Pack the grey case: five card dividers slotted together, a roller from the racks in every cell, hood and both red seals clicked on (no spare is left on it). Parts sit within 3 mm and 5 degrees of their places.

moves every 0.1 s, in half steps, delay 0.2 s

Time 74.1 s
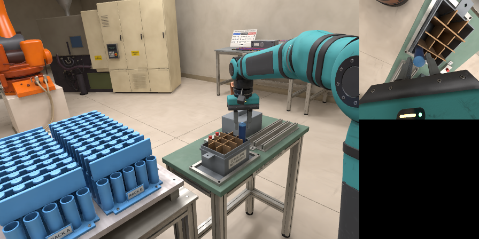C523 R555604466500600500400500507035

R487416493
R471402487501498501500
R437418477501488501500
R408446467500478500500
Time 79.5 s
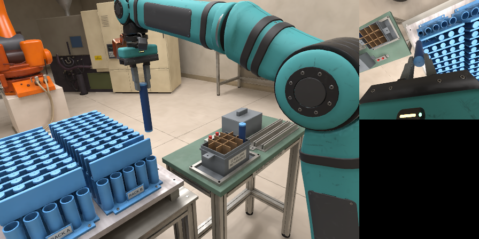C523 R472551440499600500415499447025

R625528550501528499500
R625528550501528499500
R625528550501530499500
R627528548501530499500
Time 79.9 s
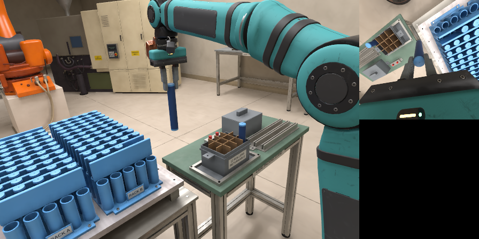C523 R493555450499600500408499462025

R625528550501528499500
R625528550501528499500
R625528550501528499500
R625530550501530499500
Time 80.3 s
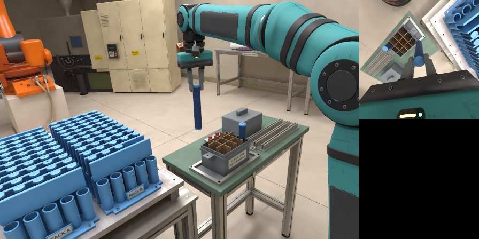C523 R515561459499600500402499479025

R625532550501528499500
R621536546500528497500
R601538538500524497500
R575536528501518499500
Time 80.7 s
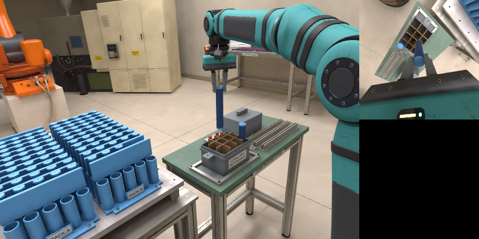C523 R537566468499600500400499496025

R543524515501510499500
hold
R504500501501502499500
hold
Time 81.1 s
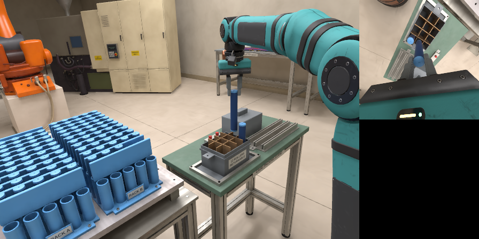C523 R549572473500600500400500507025

R500498497
hold
hold
R500516497
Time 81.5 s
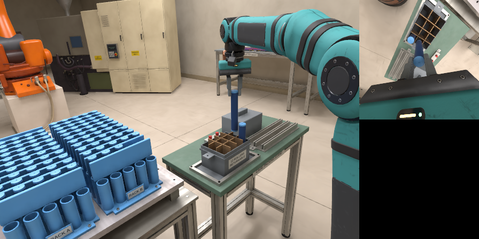C523 R549572473501600500400501507025

R500538497
R500568497
R500586497
R500598497
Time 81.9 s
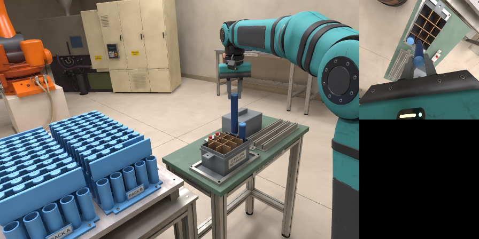C523 R549577473501600500400501507025

R501598496
R501586496
R501568496
R500550497
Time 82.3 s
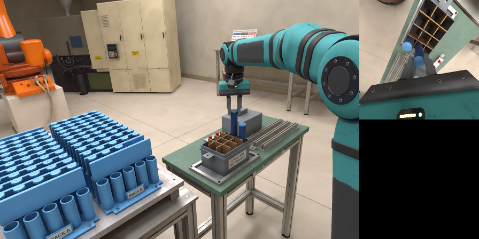C523 R549594473501600500400501507025

R500538497
R501522499
hold
hold
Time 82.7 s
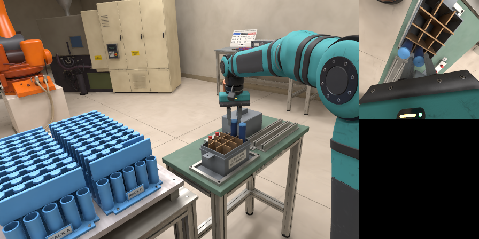C523 R549603473501600500400501507025

hold
R500498497500500500510
hold
hold
hold
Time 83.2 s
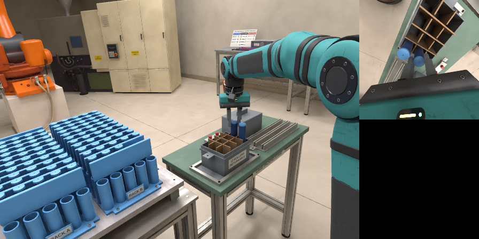C523 R549604473500600500400500507031

R501492499
R501474499
R500448497
R491418492
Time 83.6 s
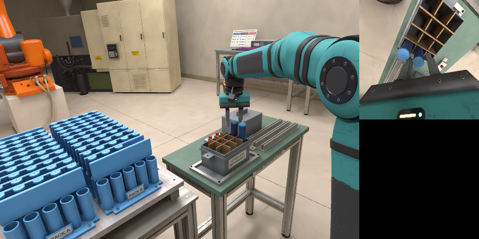C523 R549604473500600500400500507035

R475402485500498500500
R446416473500490500500
R418444460500480500500
R395474449500474500500
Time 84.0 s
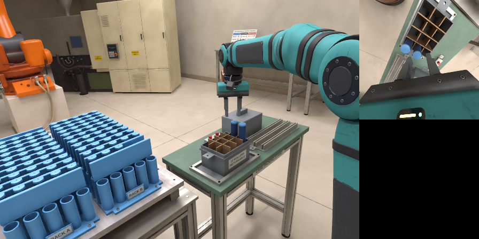C523 R546590471500600500400500507035

R383490444500472500500
R377498442500472500500
R377502442499472501500
R376502440499474501500
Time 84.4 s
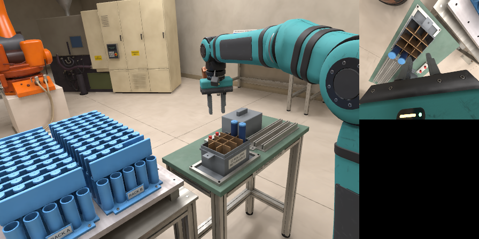C523 R528586463501600501400501492035

R377502442499474501500
R376502440499474501500
R377502442499472501500
R377502442500472503500
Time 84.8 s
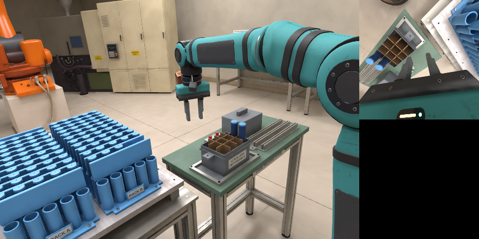C523 R507586453501600500403501476035

R377502442500474503500
R376502440500474503500
R376502440499474501500
R376502440499472501500
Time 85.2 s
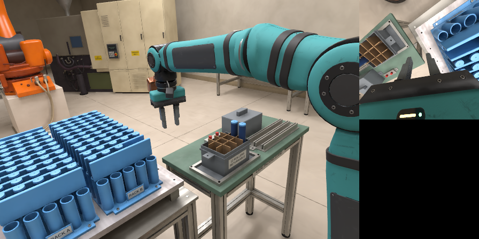C523 R485587444501600501408501460035

R377502442499474501500
R377504442499474501500
R380502444499474501500
R396502451499478501500
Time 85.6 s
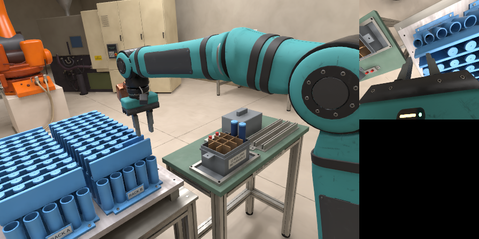C523 R463588434501600500416501446035

R419500461499482501500
R454500476
hold
hold
